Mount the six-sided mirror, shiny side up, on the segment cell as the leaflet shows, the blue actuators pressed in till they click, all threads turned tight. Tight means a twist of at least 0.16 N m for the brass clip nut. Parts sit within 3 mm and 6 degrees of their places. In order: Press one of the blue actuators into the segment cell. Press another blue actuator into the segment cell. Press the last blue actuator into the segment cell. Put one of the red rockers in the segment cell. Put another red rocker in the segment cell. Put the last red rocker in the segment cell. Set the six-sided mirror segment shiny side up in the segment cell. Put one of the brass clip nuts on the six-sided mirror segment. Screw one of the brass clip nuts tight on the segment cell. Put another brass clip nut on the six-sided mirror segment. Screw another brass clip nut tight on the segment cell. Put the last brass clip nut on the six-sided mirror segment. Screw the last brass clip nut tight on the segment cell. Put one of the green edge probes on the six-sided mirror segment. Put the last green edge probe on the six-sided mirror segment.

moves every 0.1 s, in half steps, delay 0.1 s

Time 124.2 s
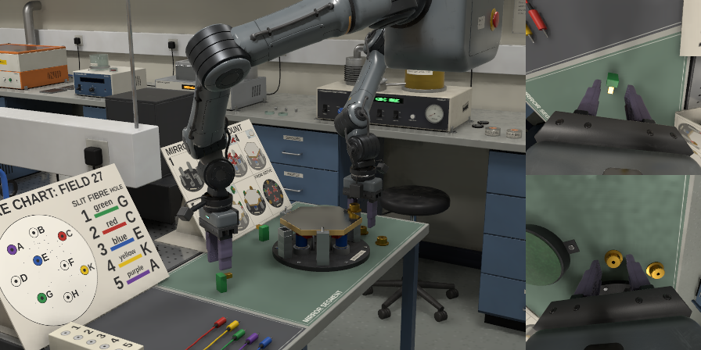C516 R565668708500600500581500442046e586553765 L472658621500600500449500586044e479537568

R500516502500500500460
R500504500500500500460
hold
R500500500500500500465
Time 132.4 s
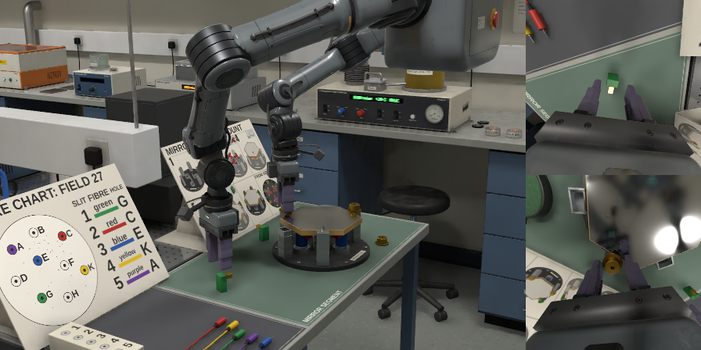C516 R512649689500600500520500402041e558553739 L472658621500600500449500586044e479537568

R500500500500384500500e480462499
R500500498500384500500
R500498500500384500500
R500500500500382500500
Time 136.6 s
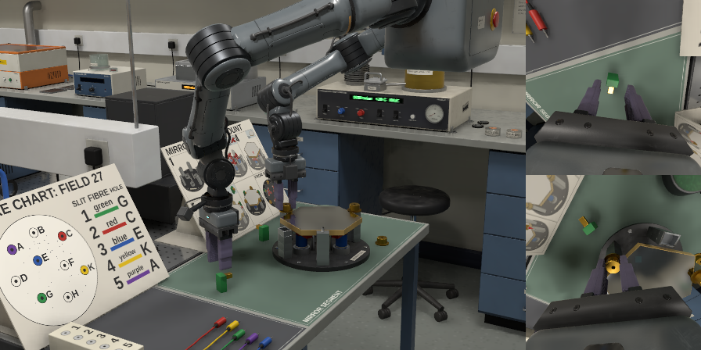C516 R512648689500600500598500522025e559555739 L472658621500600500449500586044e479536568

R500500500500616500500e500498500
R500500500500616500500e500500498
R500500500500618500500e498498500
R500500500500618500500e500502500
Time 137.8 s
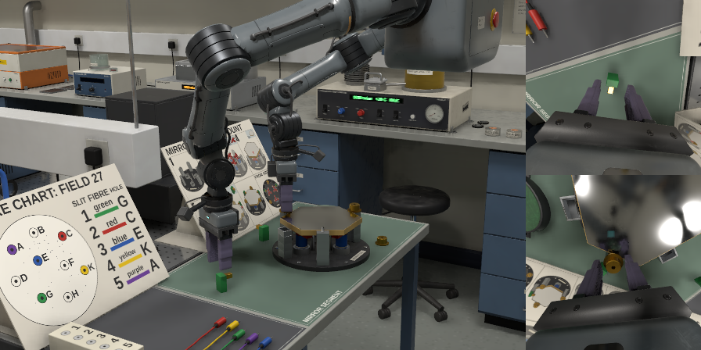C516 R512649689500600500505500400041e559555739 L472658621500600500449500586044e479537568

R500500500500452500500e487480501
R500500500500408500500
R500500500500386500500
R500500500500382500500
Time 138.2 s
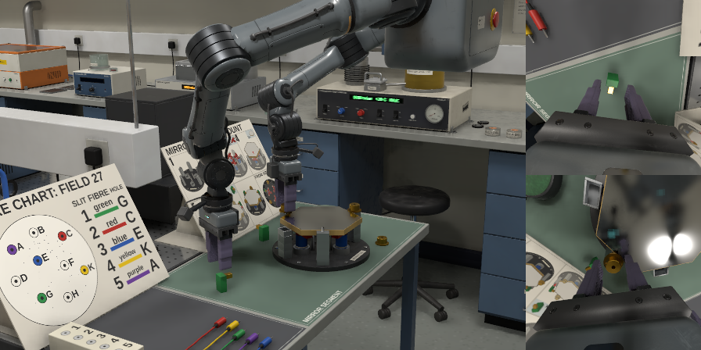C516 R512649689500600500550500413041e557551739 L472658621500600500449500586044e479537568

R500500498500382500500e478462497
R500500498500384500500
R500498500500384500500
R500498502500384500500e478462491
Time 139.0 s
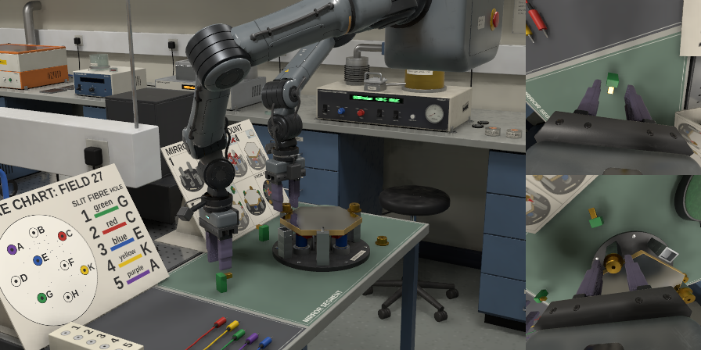C516 R512649689500600500574500567041e548536736 L472658621500600500449500586044e479537568

R500498500500384500500e487476487
R502500500500384500500e495490495
R500500500500384500500e499498498
R500500500500384500500e500500500
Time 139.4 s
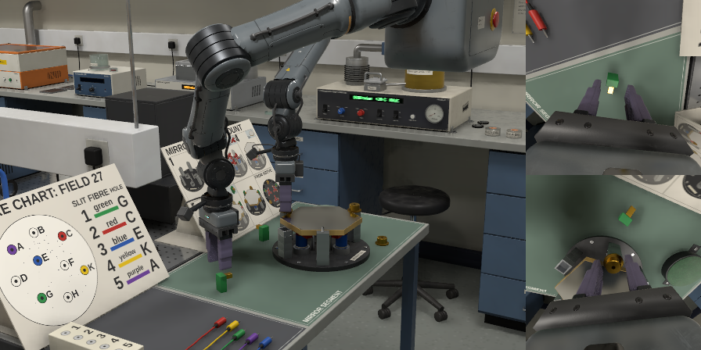C516 R512649689500600500506500600041e545530733 L472658621500600500449500586044e479537568

R500500500500384500500e500500500
R500500500500384500500e500500500
R500500500500384500500e500502500
R500500500500384500500e501504502
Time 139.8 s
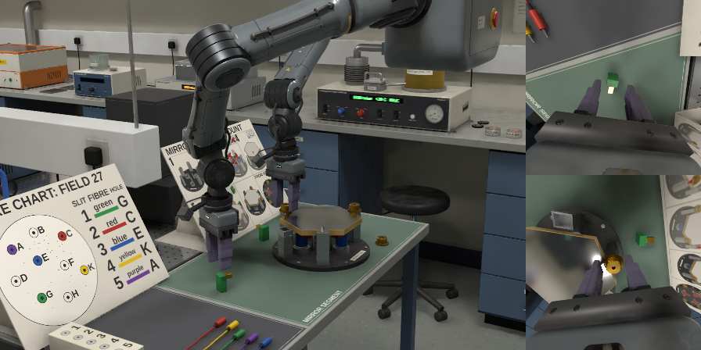C516 R512649689500600500420500560041e545529733 L472658621500600500449500586044e479536568

R500500500500384500500e501504502
R500500500500392500460e499496498
R500500500500432500500
R500500500500476500500
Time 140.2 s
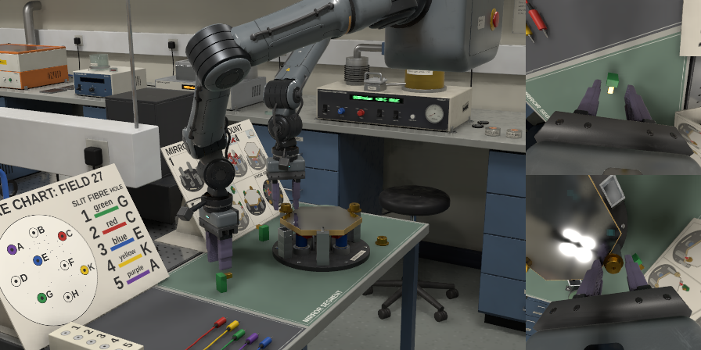C516 R512649689500600500401500489041e545529733 L472658621500600500449500586044e479536568

R500500500
hold
hold
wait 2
R500500500500548500500e516534518
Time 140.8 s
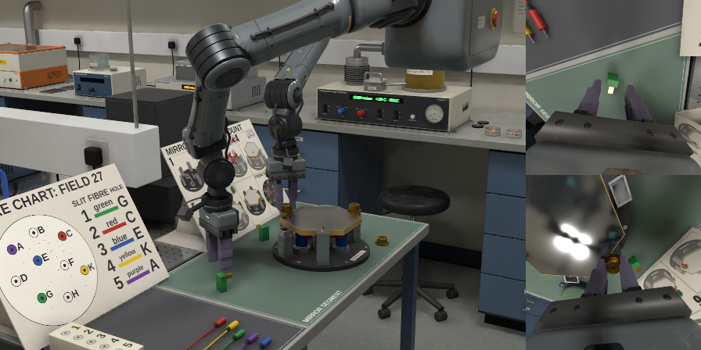C516 R512649689500600500402500479025e545529733 L472658621500600500449500586044e479536568

R500500500500598500500
R500500500498616500500
R500500500498616500500
R500500500500616500500
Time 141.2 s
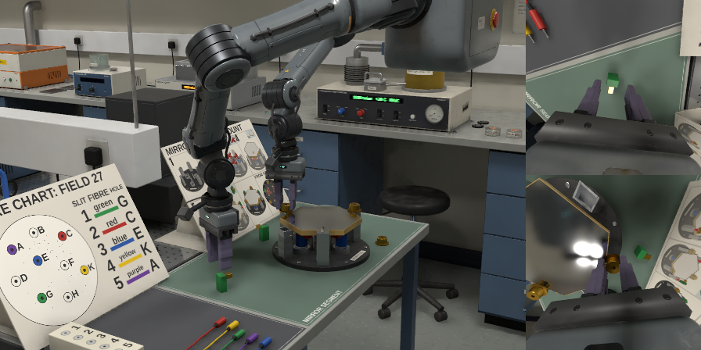C516 R512649689500600500407500536025e549537737 L472658621500600500449500586044e479537567

R500500500500618500500
R500500500500618500500e517530506
R500500500500616500500
R500500500500616500500
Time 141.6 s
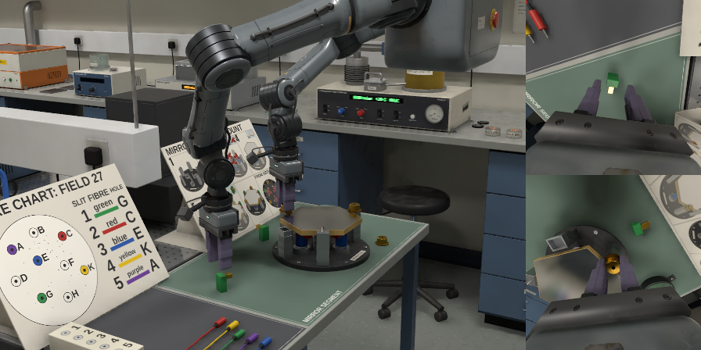C516 R512649689500600500469500595025e553545738 L472658621500600500449500586044e479537568

R500500500500616500500
R500500500500616500500
R500500500500618500500
R500500500500616500500e515526497
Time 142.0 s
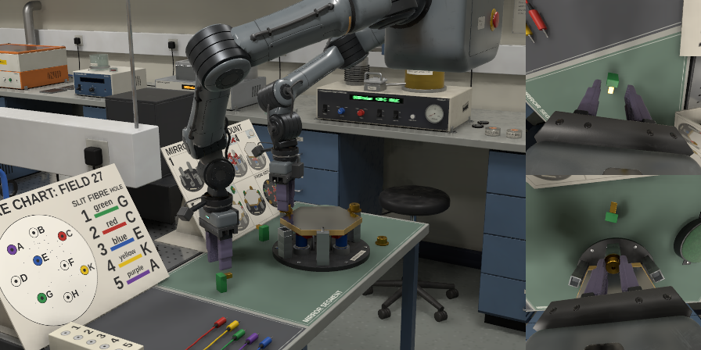C516 R512649689500600500554500584025e557552739 L472658621500600500449500586044e479537568

R500500498500616500500e504506499
R500500498500618500500e502502500
R500500498500618500500e500500500
R500500498500616500500e500498500
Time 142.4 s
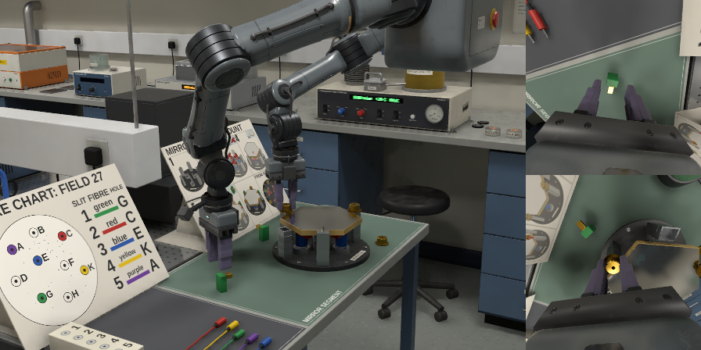C516 R512649689500600500599500511025e559555739 L472658621500600500449500586044e479537568

R500500500500616500500e500500500
R498500500500618500500e498498500
R498500500500616500500e500502500
R498500500500616500500e500502498
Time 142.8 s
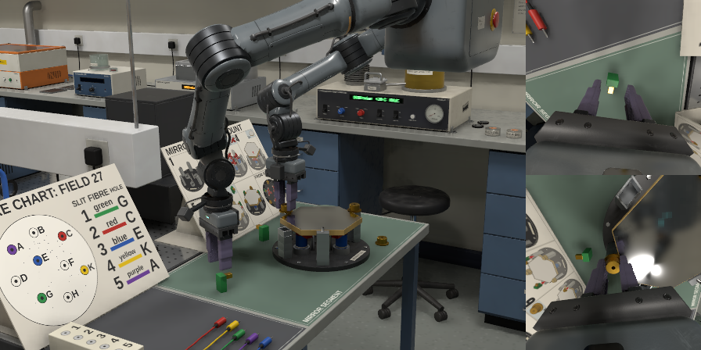C516 R512649689500600500571500430025e559555739 L473658621500600500449500586044e479537568

R498500500500610500516e498496500
R498500500500570500500
hold
hold
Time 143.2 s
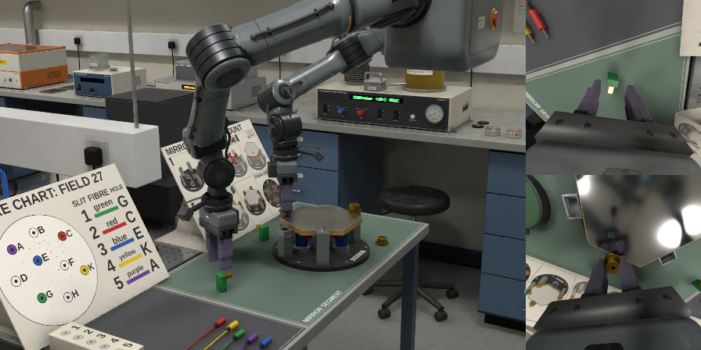C516 R512649689500600500509500400025e559555739 L472658621500600500449500586044e479536568

hold
hold
hold
hold
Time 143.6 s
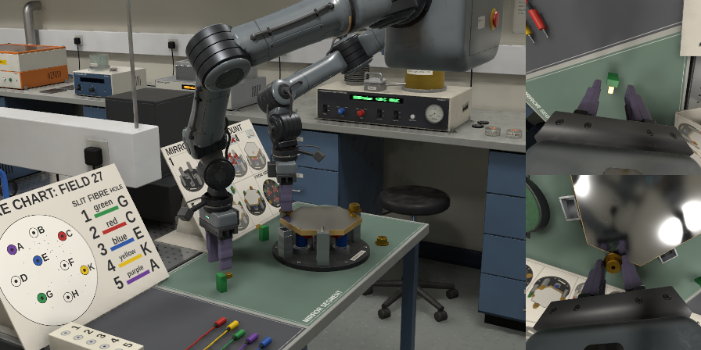C516 R512649689500600500505500400038e559555739 L472658621500600500449500586044e479537568

R502500500500492500500e494492501
R502500500500452500500e487480503
R500498500500406500500
R500500500500386500500
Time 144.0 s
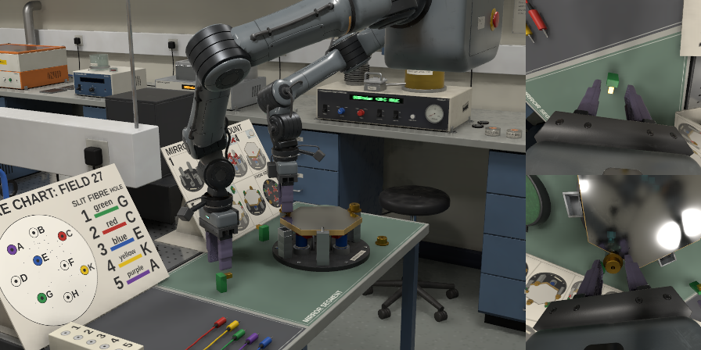C516 R512649689500600500520500402041e558553739 L472658621500600500449500586044e479537568

R500500500500384500500
R500500500500382500500e478462497
R500498500500384500500
R500498500500384500500
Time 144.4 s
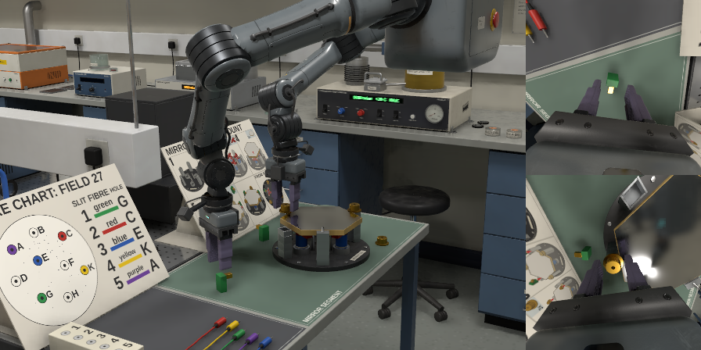C516 R512649689500600500588500453041e554546739 L472658621500600500449500586044e479537568

R500500500500384500500e480462491
R500500500500382500500
R500500500500382500500
R500500498498384500500e479460485
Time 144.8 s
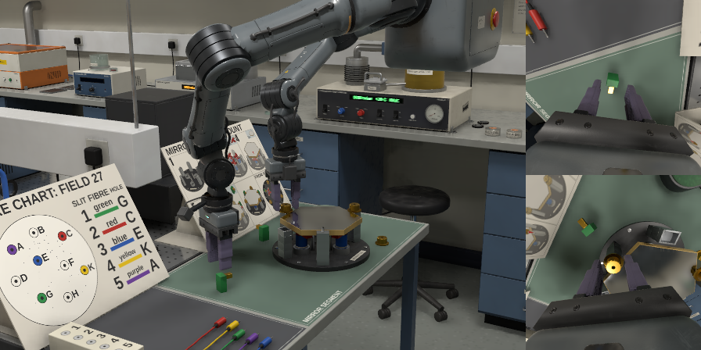C516 R512649689500600500592500539041e549538737 L472658621500600500449500586044e479536568

R500500500500384500500
R500498502500384500500e485468486
R502500500500384500500e495490495
R500500500500384500500e500500500
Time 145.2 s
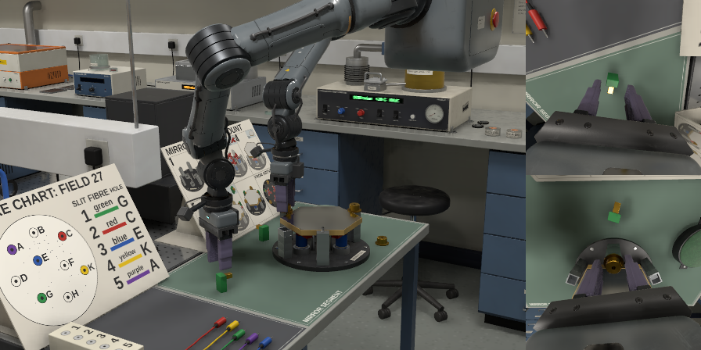C516 R512649689500600500528500596041e545530733 L472658621500600500449500586044e479537568

R500500500500384500500e500500500
R500500500500384500500e500500500
R500500500500382500500e500500500
R500500500500384500500e500498500
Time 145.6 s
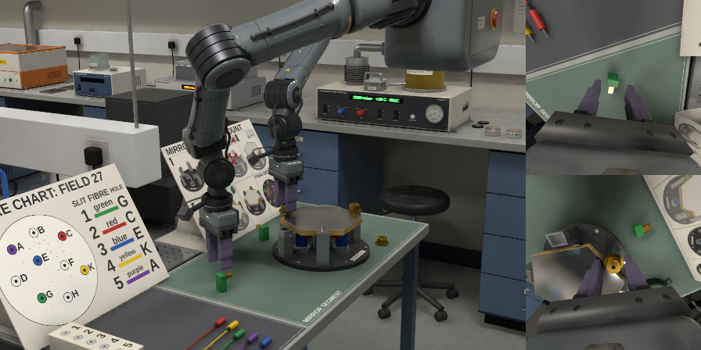C516 R512649689500600500443500582041e545530733 L472658621500600500449500586044e479537568

R500500500500384500500e500498500
R500500500500382500500e500500500
R500500500500390500460e500500500
R500500500498432500500
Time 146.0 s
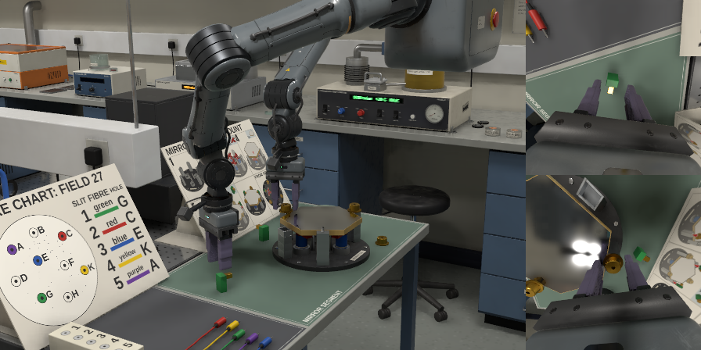C516 R512649689500600500402500519041e545529733 L472658621500600500449500586044e479537568

hold
R500500500500498500500
hold
hold
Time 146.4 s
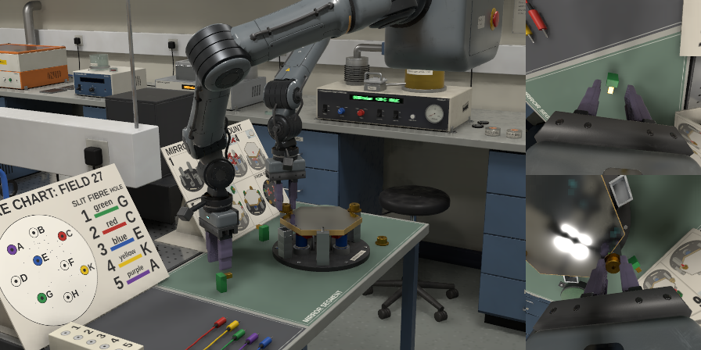C516 R512649689500600500403500478025e545529733 L472658621500600500449500586044e479536568

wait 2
R500500498500548500500e515532516
R500500498500596500500
R500500500500614500500
R500500500500616500500
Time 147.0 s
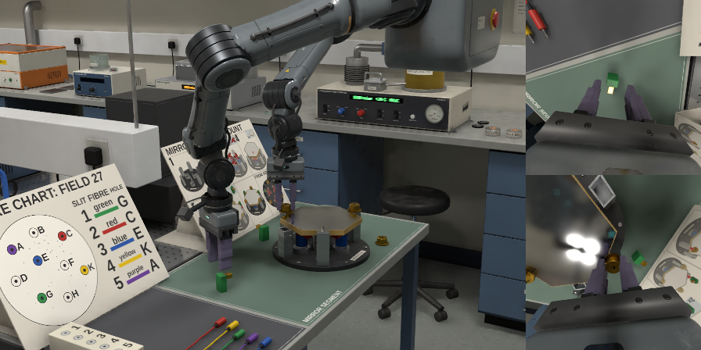C516 R512649689500600500401500513025e547534735 L473658621500600500449500586044e479537568

R500500500498618500500
R500500500498616500500
R500500500500616500500
R500500500500614500500e516528504
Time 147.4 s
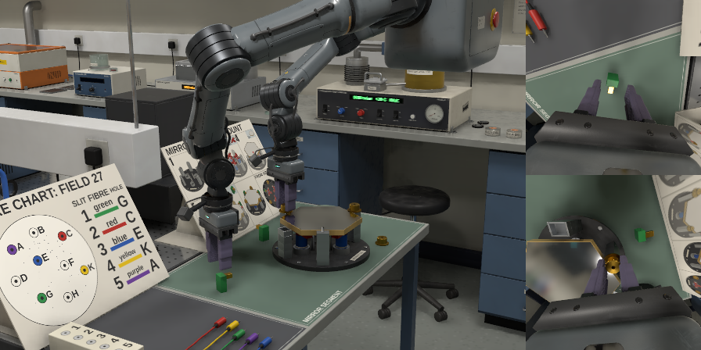C516 R512649689500600500447500585025e552543738 L472658621500600500449500586044e479537568

R498500500500614500500
R498500500500616500500
R498500500500616500500
R498500500500614500500
